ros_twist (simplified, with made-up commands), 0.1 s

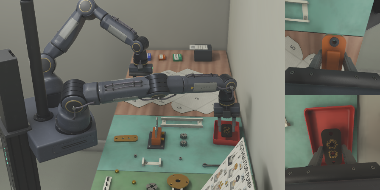R 671 -439 904, 4 -4 -100, 78 -62 6, 48. L 462 -35 998, 0 0 -100, -82 57 0, 48. Base. Camera -436 -1711 1911, 42 79 -45, 87 -49 -3

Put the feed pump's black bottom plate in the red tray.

right_twist: {linear: {x: 0.004, y: 0.002, z: -0.063}, angular: {x: 0.00, y: 0.00, z: 0.00}}
right_gripper: {position: 0.038}
left_twist: {linear: {x: 0.000, y: 0.000, z: 0.000}, angular: {x: 0.00, y: 0.00, z: 0.00}}
left_gripper: {position: 0.038}
cmd_vel: {linear: {x: 0.000, y: 0.000}, angular: {z: 0.00}}
